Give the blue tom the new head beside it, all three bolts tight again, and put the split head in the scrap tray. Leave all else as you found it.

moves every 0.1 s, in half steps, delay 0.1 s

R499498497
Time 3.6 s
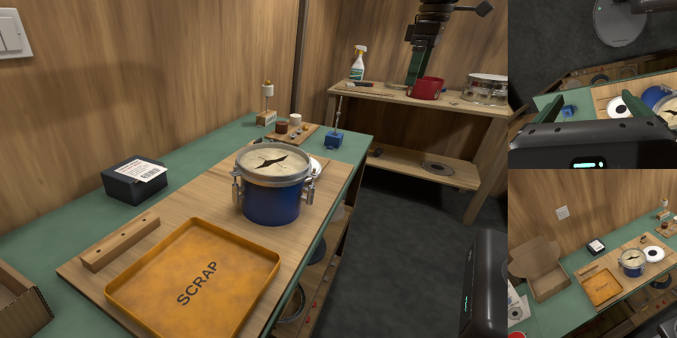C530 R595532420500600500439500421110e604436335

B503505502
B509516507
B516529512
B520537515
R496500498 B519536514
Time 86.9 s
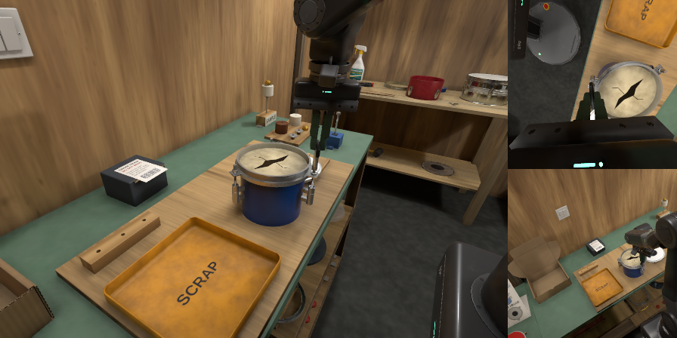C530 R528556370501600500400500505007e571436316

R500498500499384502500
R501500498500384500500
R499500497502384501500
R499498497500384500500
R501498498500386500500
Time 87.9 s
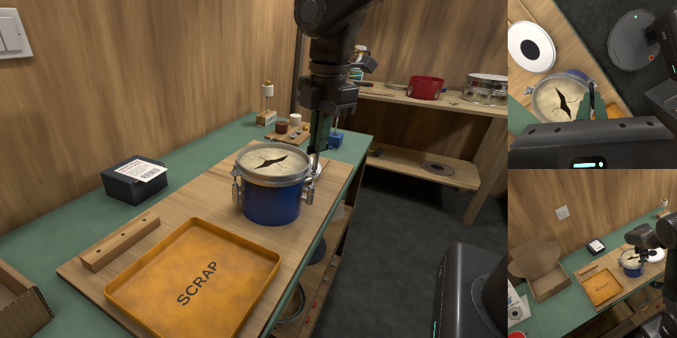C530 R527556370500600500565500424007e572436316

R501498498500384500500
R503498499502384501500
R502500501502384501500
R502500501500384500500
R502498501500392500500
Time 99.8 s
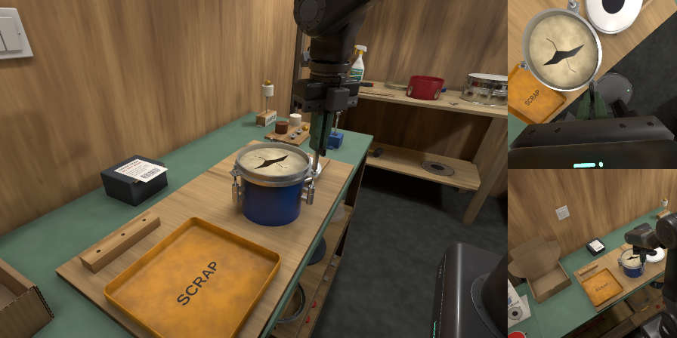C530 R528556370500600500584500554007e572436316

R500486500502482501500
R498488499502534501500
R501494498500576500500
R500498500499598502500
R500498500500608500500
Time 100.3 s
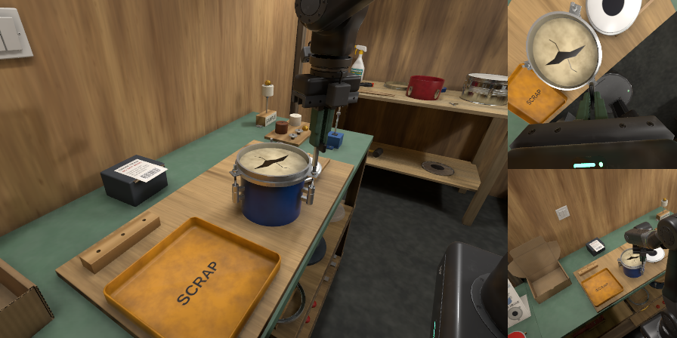C530 R527554370500600500596500527007e573436315

R501498498498612499500
R499500497500612500500
R500500500500612500500
R500498500500612500500
R500498500500614500500
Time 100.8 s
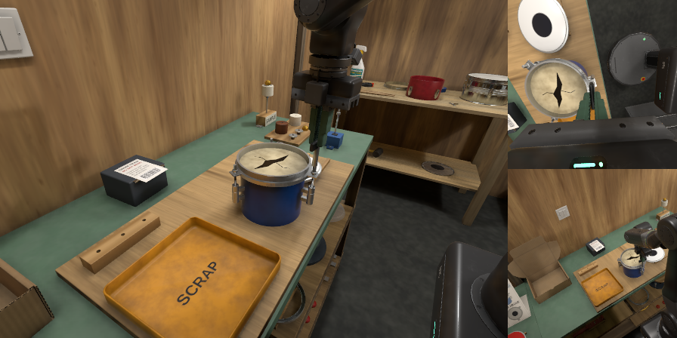C530 R527553370500600500562500421007e573436315

R500500500500614500500
R500500500500612500500
R502498501500612500500
R502498501500612500500
R502500501499614502500
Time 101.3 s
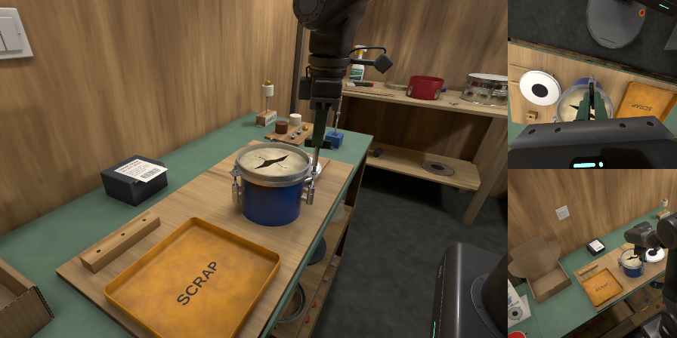C530 R527553370500600500469500405007e573436315

R503500499499614502500
R503498499500612500500
R503498499500612500500
R500500500500612500500
R503500499500612500500
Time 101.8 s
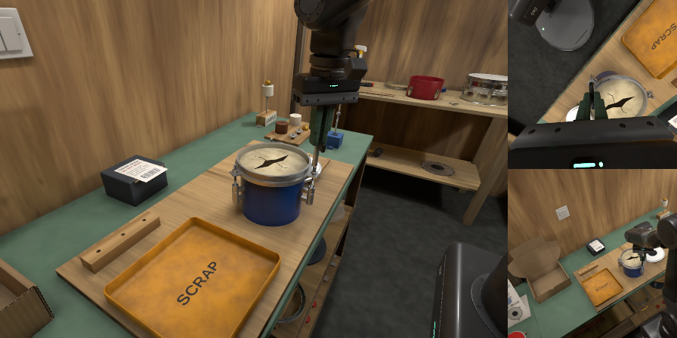C530 R527553371500600500401500483007e573436315

R503498499500614500500
R503498499500614500500
R501500498500608500500
R501502498500588500500
R501504498502562501500
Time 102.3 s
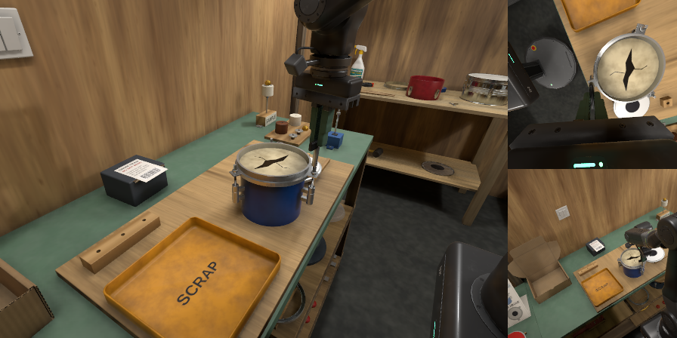C530 R528554370500600500442500581007e573436315

R501508498502532501500
R501510498500510500500
hold
R500504500
hold
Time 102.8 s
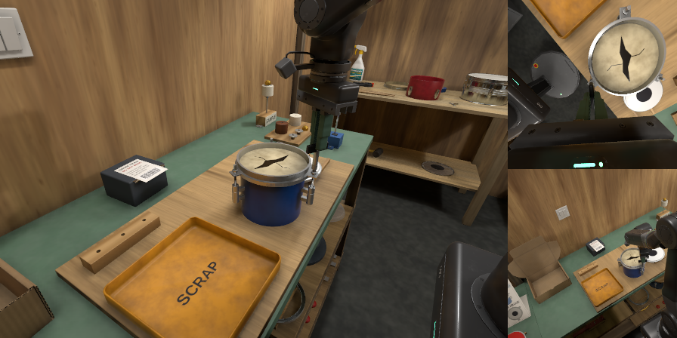C530 R528556370500600500454500589007e572436316

hold
R498498499499454502500
R498498499499408502500
R497500501501394503500
R497500501502394501500
R498498499502394501500
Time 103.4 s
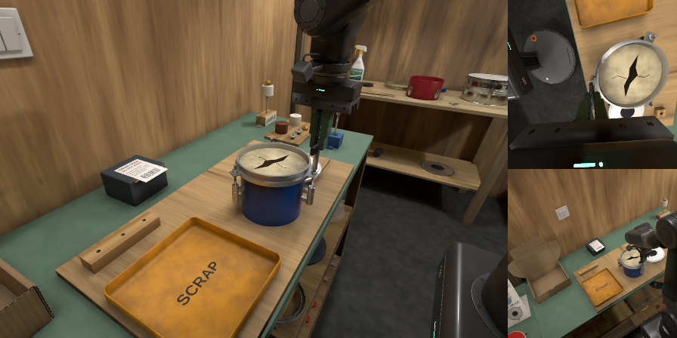C530 R528556370500600500410500543007e572436316

R498498499500392500500
R498498499500392500500
R498498499500394500500
R498498499499394502500
R498498499499394502500
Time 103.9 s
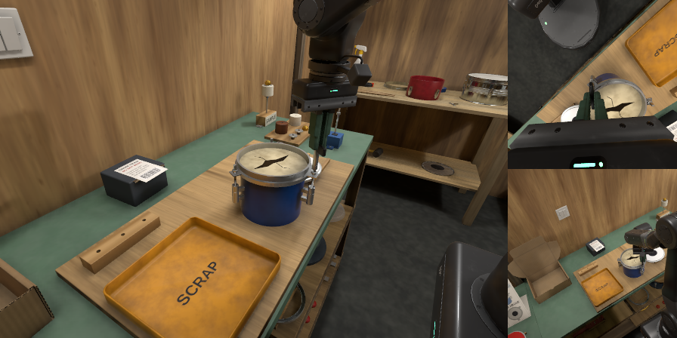C530 R527556370500600500416500445007e571436316

R498498499502394501500
R498498499502392501500
R498500499501392503500
R501500498500394500500
R501498498502394501500
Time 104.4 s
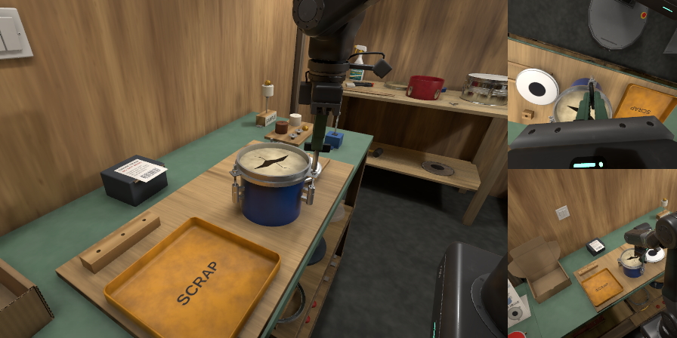C530 R527556370500600500494500400007e572436316

R501498498500394500500
R501500498500394500500
R501500498500402500500
R500500500502440501500
R500500500502480501500
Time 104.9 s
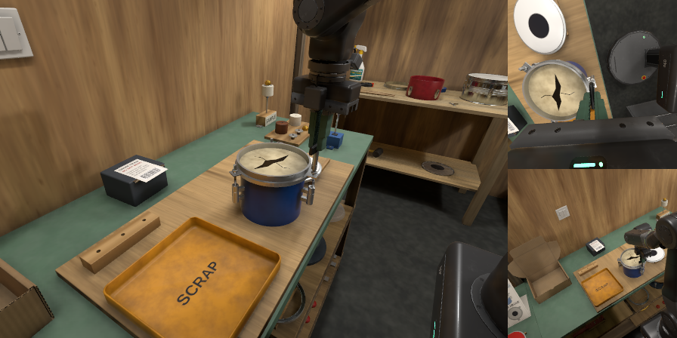C530 R527555370500600500584500445007e572436316

hold
R503498499
R503498499499500502500
R501498498
R500488500500500500500
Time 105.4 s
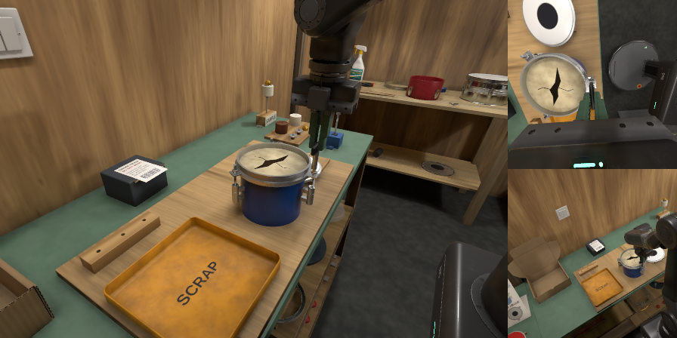C530 R527555370499600500586501448007e572436316

R499476502
R493472525
R483474554
R473486582
R466496603
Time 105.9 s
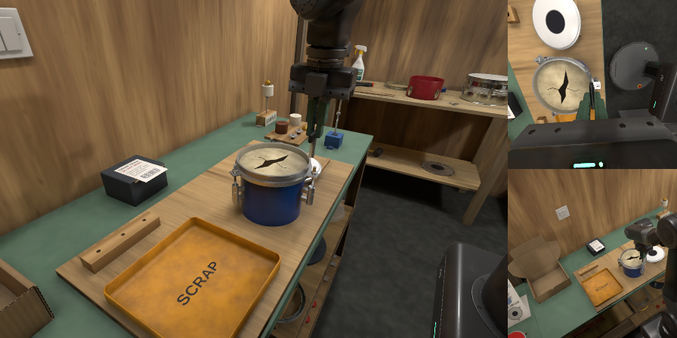C530 R525550376499600500586501448007e572437317

R465502611
R465506611
R466512609
R466520608
R468532604
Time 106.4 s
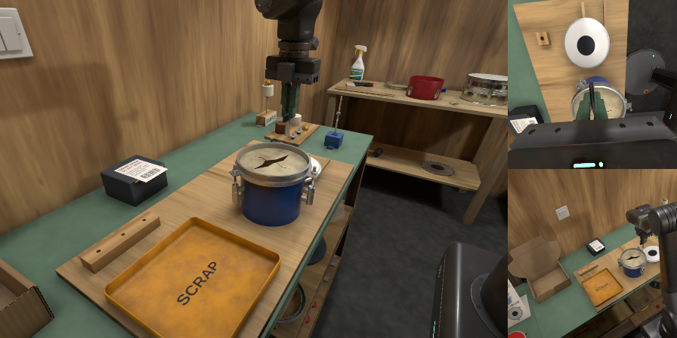C530 R514552409500600500586500448007e555449342

R468544599
R469554596
R470558594
R471560592
R470560589
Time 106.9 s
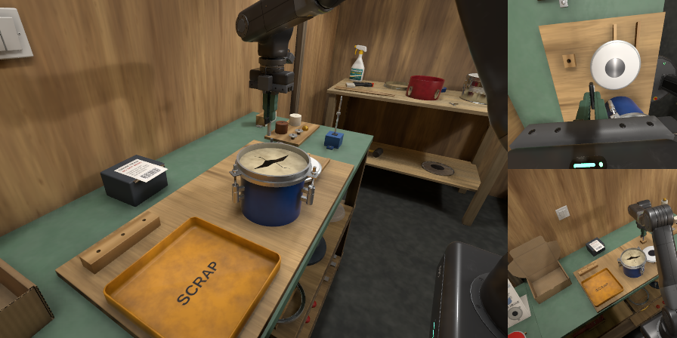C530 R506566437500600499586500448007e543470364

R474554576
R478548560
R488544534
R495542511
R500526500
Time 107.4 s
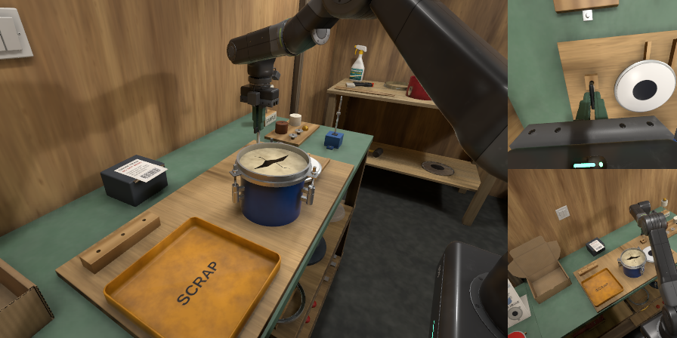C530 R500581454500600500586500448007e537488376

hold
hold
hold
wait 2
R500496496
hold
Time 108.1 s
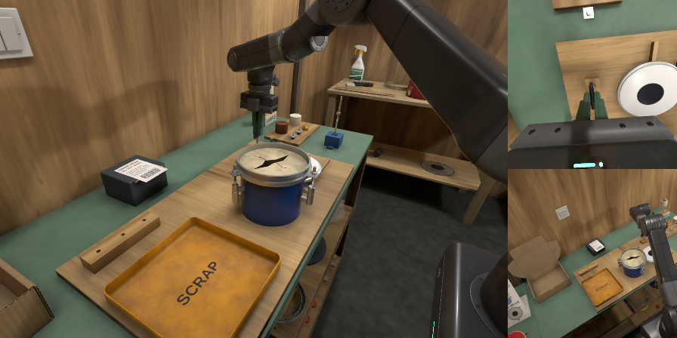C530 R500583454500600500586500448007e537489376

hold
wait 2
R500500496
R500504496
R499506497
R501508498
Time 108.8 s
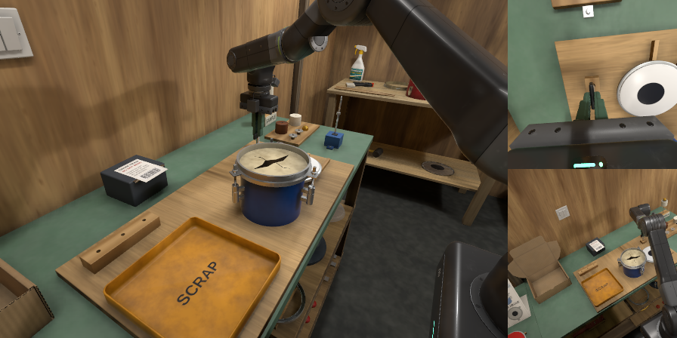C530 R500584453500600500586500448007e537489376

R501508498
R502508496
R501512498
R501498498
hold
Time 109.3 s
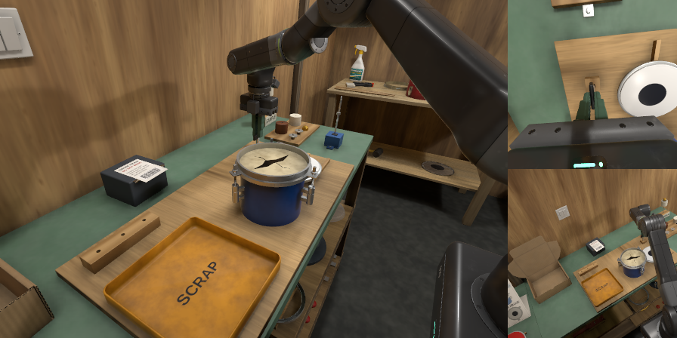C530 R500585453500600500586501448007e537490376

hold
hold
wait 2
R502496496
R502494496
hold
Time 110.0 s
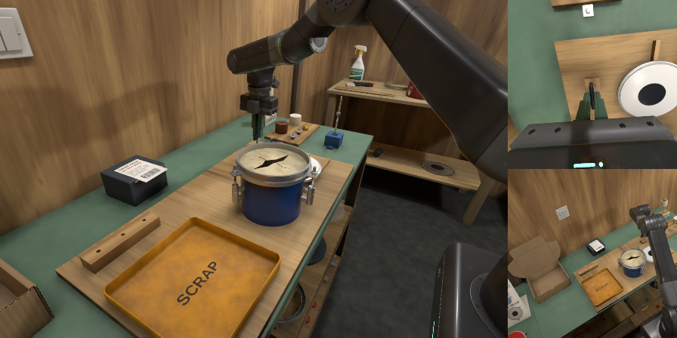C530 R500584453500600500586500448007e537489376

hold
R501500498
R501502498
R501504498
R499504497
hold
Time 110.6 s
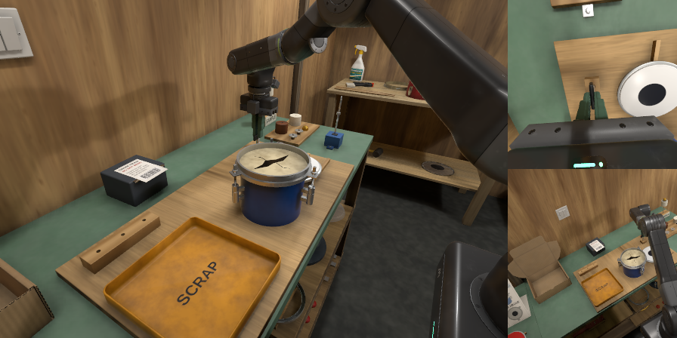C530 R500585453500600500586500448007e537490376

hold
R501498498500500500500
hold
hold
R502502496
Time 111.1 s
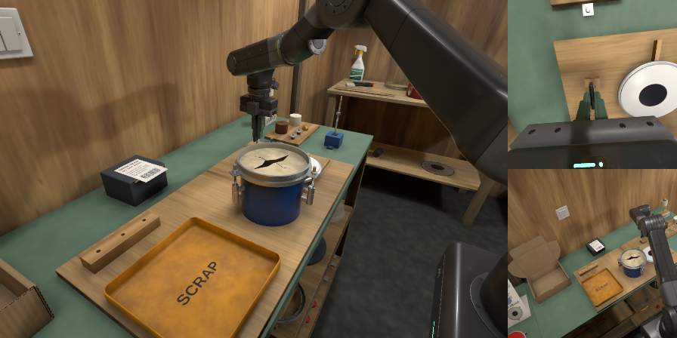C530 R500586453500600500586500448007e537490376

R502506496
R501508498
R501508498
R501508498
R502508496
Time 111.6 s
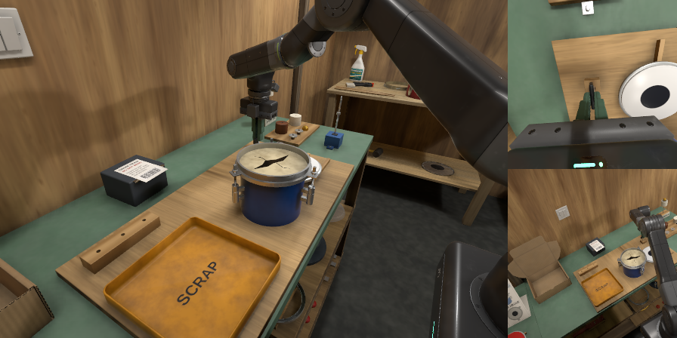C530 R500588453500600500586500448007e536491377

R500508496
R499508497
hold
R501500498
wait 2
R501498498500500500517
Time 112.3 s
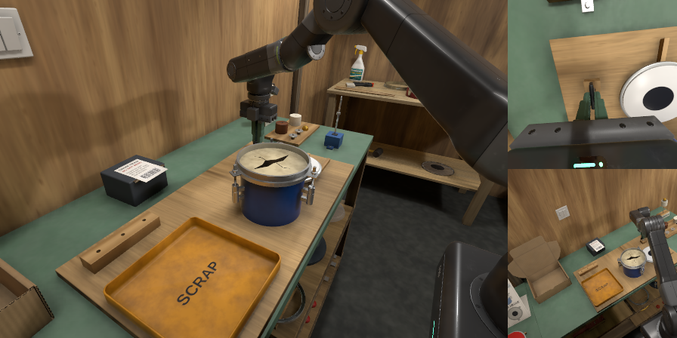C530 R500590453500600500586500448007e536492377

hold
hold
hold
hold
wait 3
R502484496
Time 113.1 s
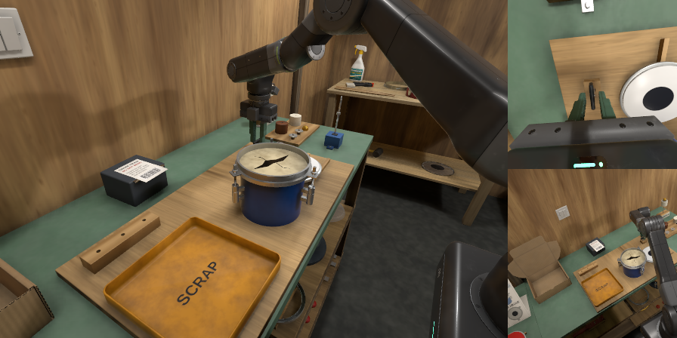C530 R500590453500600500586500448024e536492377

R501468492500498500492
R504452471500488500500
R509440445501478498500
R513434420501472498500
R514434403500470500500
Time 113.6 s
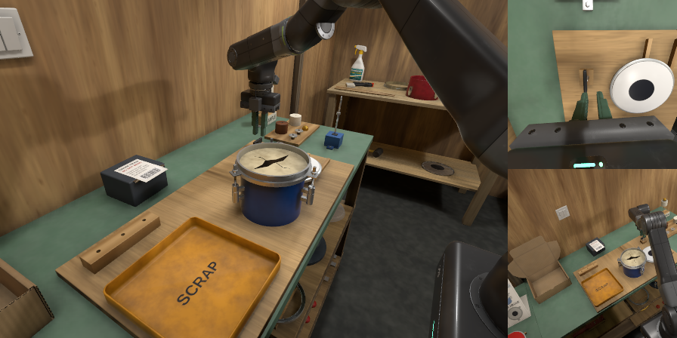C530 R501577443500600500592500461016e539477368

R517434396500468500500
R517436396498468499500
R517448396498470499500
R515460400498470499500
R514480417500476500500
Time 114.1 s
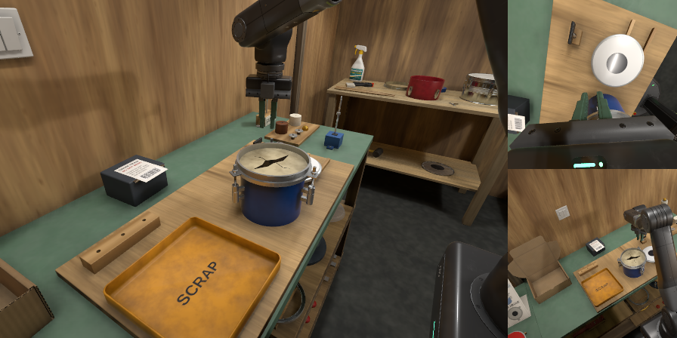C530 R506562415500600500600500490016e548455347

R511498439500484500500
R505504467498492499500
R502500490
hold
R501498498
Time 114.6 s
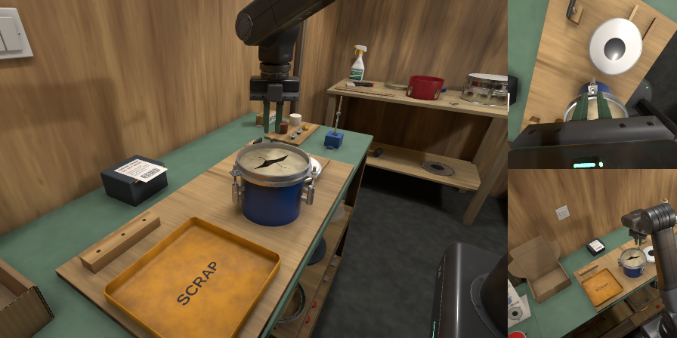C530 R507562407500600500600500498016e550452342

R501500498
R501510498
R503520497
R503526497
R503528499
R501518498
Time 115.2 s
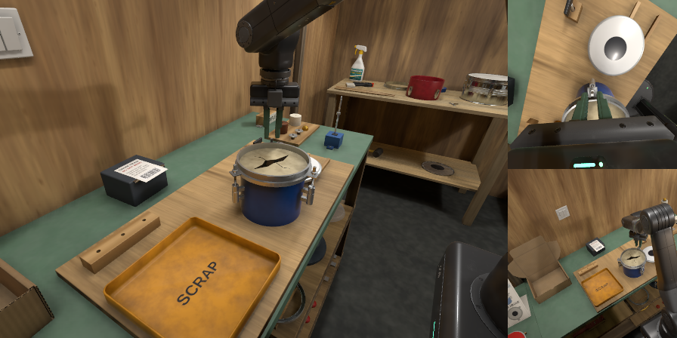C530 R508567406500600500600500498016e548454344

R501504498
hold
R501498498500500500484
R501498498
hold
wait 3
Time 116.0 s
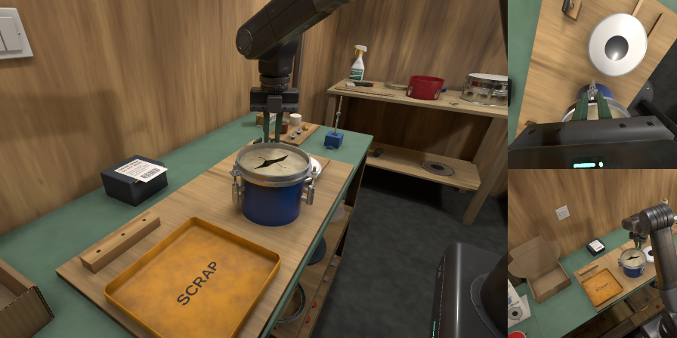C530 R508568406500600500600500498016e548454344

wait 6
R503500499
hold
hold
R501496498502492501500
R501494498502486501500
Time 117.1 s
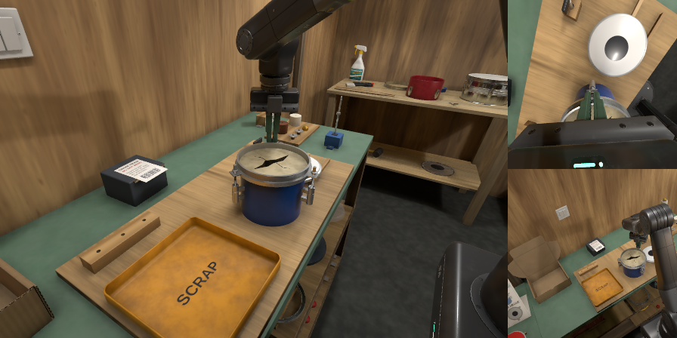C530 R508568406500600500600500500004e548454344

R501492498500484500500
R503494499500486500500
R503496499500492500500
R501498498
hold
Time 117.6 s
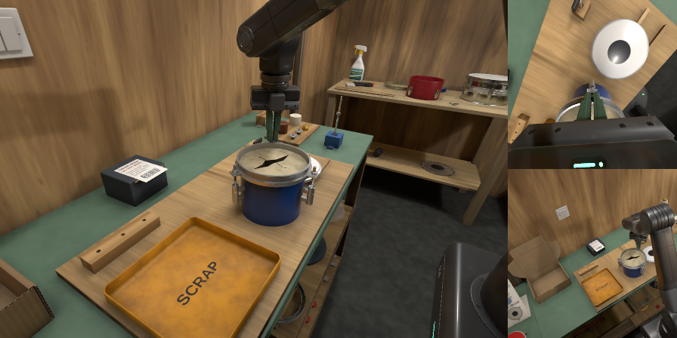C530 R508567407500600500599500510004e548453344

hold
R501480498
R501460498
R503446499
R498440495500502500500
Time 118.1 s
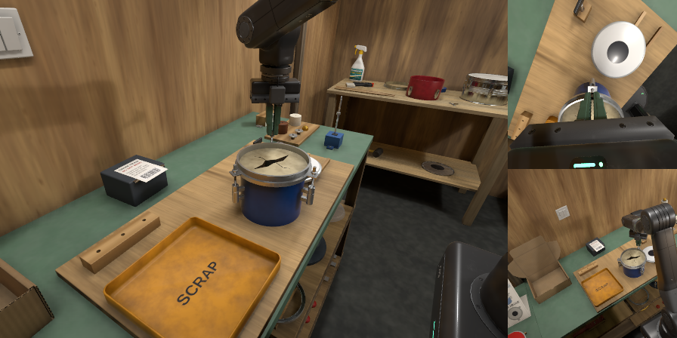C530 R508560407500600500600500510004e551451341

R472450475500514500500
R443466451500528500500
R421484435500532500500
R412494427500534500500
R409502423499536502500
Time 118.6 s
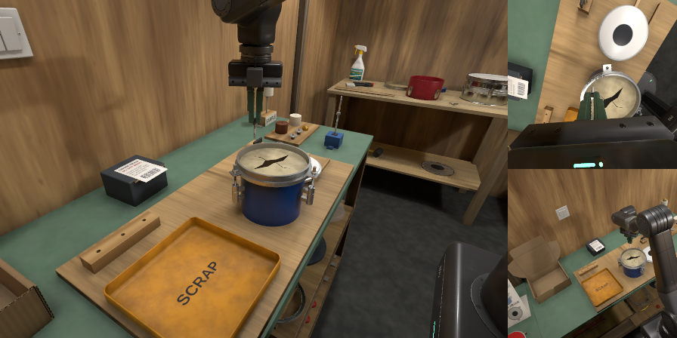C530 R494552396500600500599500489004e549449335

R409506423499534502500
R410512426499534502500
R412520427499536502500
R414528428500536500500
R414536428500534500500
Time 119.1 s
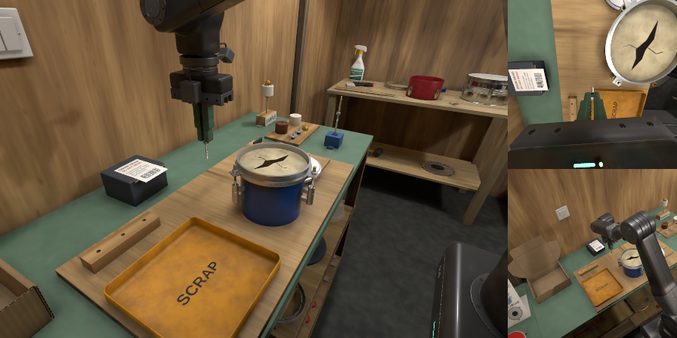C530 R466557373500600500588500453004e533455326

R414540428499534502500
R415540430499534502500
R416540431499534502500
R416540431499534502500
R416538431499534502500
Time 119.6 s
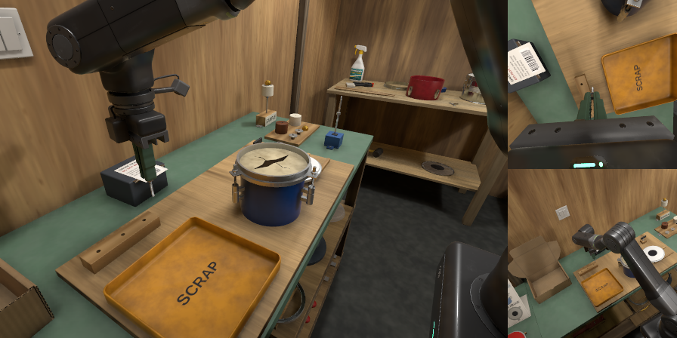C530 R441569353500600500569500427004e516467318

R418538432499534502500
R430536441500530500500
R446536455500524500500
R467538475499514502500
R491540492
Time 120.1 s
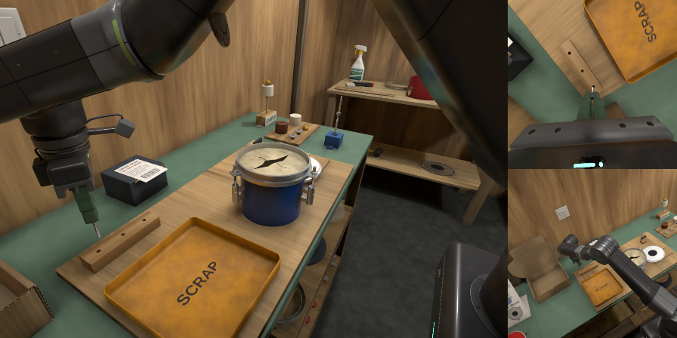C530 R424580339501600500549500413004e504482312

R501524498
hold
hold
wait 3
R503498503
hold
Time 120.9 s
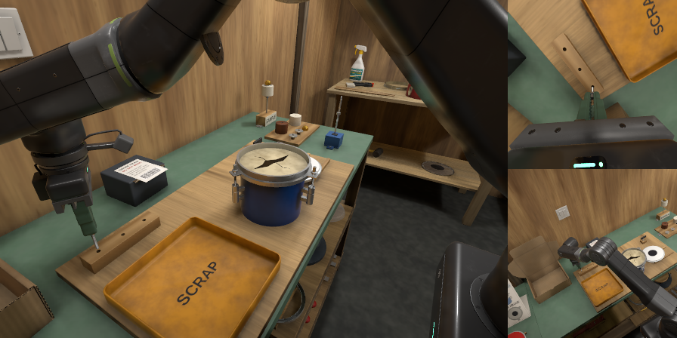C530 R424583339500600500549500413004e503483312

hold
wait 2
R503500497
R503504497
R503508499
R503508499
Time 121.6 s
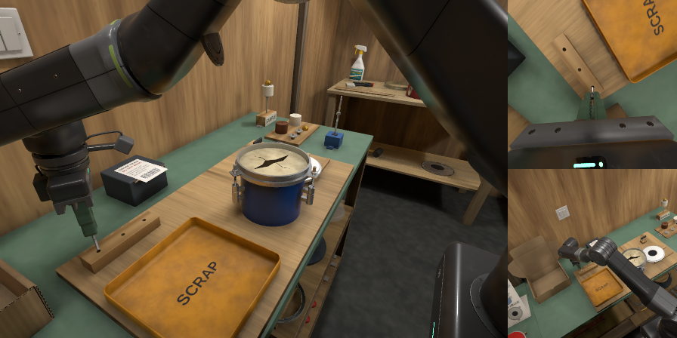C530 R424584338500600500549500413004e502484312

R502508501
R502508501
R502510501
R504510500
R504510500
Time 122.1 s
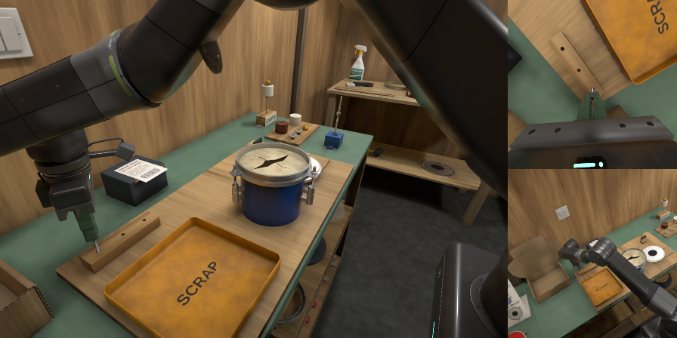C530 R424587338500600500549500413004e502485312

R502508501
R502508501
R502508501
R502510501
R503506499
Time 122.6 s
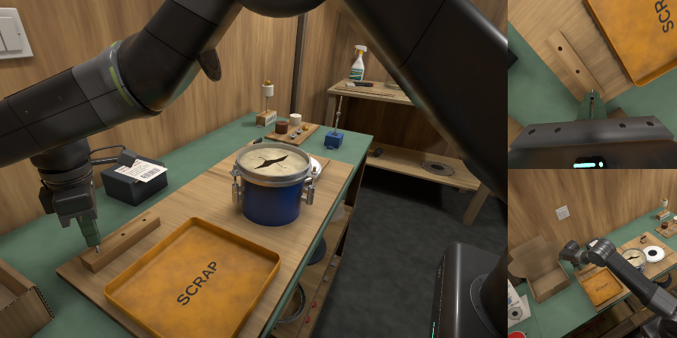C530 R424590338500600500549500413004e501486312

hold
hold
R504498502
hold
R502498501500500500511
